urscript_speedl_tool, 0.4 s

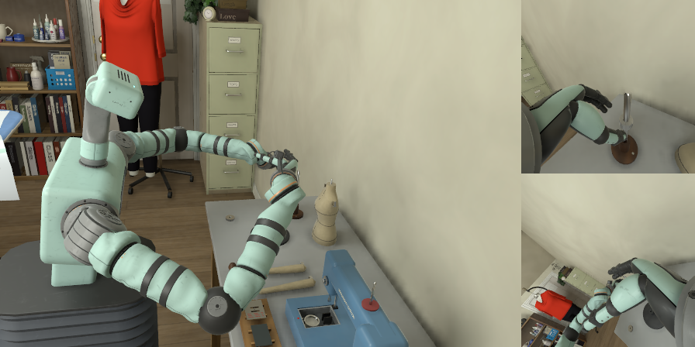R 56 450 1060, -59 -9 80, 79 16 60, 81, tips 13 -10 103, 18 89 104, 3 90 105. L 150 714 1452, 61 77 -20, -31 0 -95, 46, tips 13 -10 105, 18 -69 105, 3 -68 105. Base. Camera 860, 2 43 90, 100 -6 0

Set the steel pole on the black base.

speedl(in_tool([0.000, 0.001, -0.001, 0.00, 0.00, 0.00]), a=5) # right
rq_move(0) # right
set_thumb([0.000, 0.000, 0.000]) # right
set_index([0.000, 0.000, 0.000]) # right
set_middle([0.000, 0.000, 0.000]) # right
speedl(in_tool([0.001, 0.001, 0.086, 0.00, 0.00, 0.00]), a=5) # left
rq_move(109) # left
set_thumb([0.000, 0.000, 0.000]) # left
set_index([0.000, 0.000, 0.000]) # left
set_middle([0.000, 0.000, 0.000]) # left
set_base([0.000, 0.000, 0.000])
